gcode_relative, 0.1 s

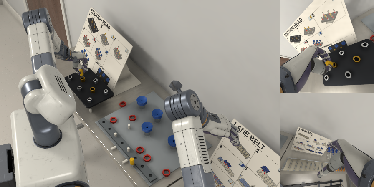R 500 -116 519, 0 0 -100, 100 0 0, 96, tips 15 -12 123, 21 106 124, 4 106 125, -13 107 122, -28 104 102. L 222 767 123, 0 -1 -100, -83 -56 1, 11, tips 16 -34 124, 24 -60 125, 6 -61 125, -10 -42 56, -22 -42 51. Base. Camera 122 -775 1445, 18 69 -70, 96 -28 -3

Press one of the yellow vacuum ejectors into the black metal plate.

T2 G91 G1 X0.0 Y-0.1 Z-0.3 A0.1 B-0.2 C-0.1 S0.0
T2 M100 (middle) -0.3 1.0 -0.6
T2 M100 (ring) 0.5 -1.1 -0.7
